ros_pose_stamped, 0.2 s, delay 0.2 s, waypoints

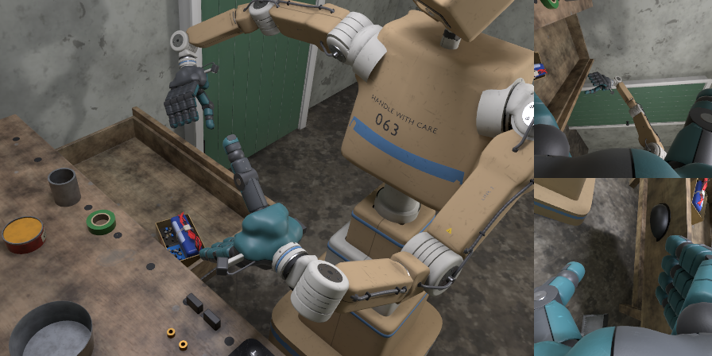R 175 -676 78, 37 65 -66, 84 7 54, 114, tips 0 -72 180, 43 68 184, 14 68 184, -14 68 184, -43 68 184. L 560 -137 352, -16 -99 -1, -7 0 100, 156, tips 0 119 166, 43 -129 161, 14 -129 161, -14 -129 161, -43 -129 161. Camera 1010 329 961, -59 -48 -65, -68 73 7
right_pose: {position: {x: 0.1753, y: -0.6763, z: 0.0776}, orientation: {x: -0.546, y: -0.730, z: -0.408, w: 0.051}}
right_gripper: {position: 0.1144}
right_thumb: {thumb_x: 0.0000, thumb_y: -0.0719, thumb_z: 0.1802}
right_index: {index_x: 0.0427, index_y: 0.0683, index_z: 0.1839}
right_middle: {middle_x: 0.0142, middle_y: 0.0683, middle_z: 0.1839}
right_ring: {ring_x: -0.0142, ring_y: 0.0683, ring_z: 0.1839}
right_little: {little_x: -0.0427, little_y: 0.0683, little_z: 0.1839}
left_pose: {position: {x: 0.5601, y: -0.1369, z: 0.3521}, orientation: {x: 0.707, y: -0.083, z: -0.032, w: 0.701}}
left_gripper: {position: 0.1564}
left_thumb: {thumb_x: 0.0000, thumb_y: 0.1192, thumb_z: 0.1658}
left_index: {index_x: 0.0427, index_y: -0.1288, index_z: 0.1612}
left_middle: {middle_x: 0.0142, middle_y: -0.1288, middle_z: 0.1612}
left_ring: {ring_x: -0.0142, ring_y: -0.1288, ring_z: 0.1612}
left_little: {little_x: -0.0427, little_y: -0.1288, little_z: 0.1612}

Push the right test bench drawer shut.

right_pose: {position: {x: 0.1802, y: -0.6779, z: 0.0344}, orientation: {x: -0.541, y: -0.738, z: -0.403, w: 0.020}}
right_gripper: {position: 0.1153}
right_thumb: {thumb_x: 0.0000, thumb_y: -0.0718, thumb_z: 0.1803}
right_index: {index_x: 0.0427, index_y: 0.0687, index_z: 0.1838}
right_middle: {middle_x: 0.0142, middle_y: 0.0692, middle_z: 0.1839}
right_ring: {ring_x: -0.0142, ring_y: 0.0687, ring_z: 0.1838}
right_little: {little_x: -0.0427, little_y: 0.0687, little_z: 0.1838}
left_pose: {position: {x: 0.5604, y: -0.1371, z: 0.3516}, orientation: {x: 0.705, y: -0.088, z: -0.037, w: 0.702}}
left_thumb: {thumb_x: 0.0000, thumb_y: 0.1192, thumb_z: 0.1656}
left_index: {index_x: 0.0427, index_y: -0.1292, index_z: 0.1609}
left_middle: {middle_x: 0.0142, middle_y: -0.1295, middle_z: 0.1605}
left_ring: {ring_x: -0.0142, ring_y: -0.1292, ring_z: 0.1609}
left_little: {little_x: -0.0427, little_y: -0.1292, little_z: 0.1609}
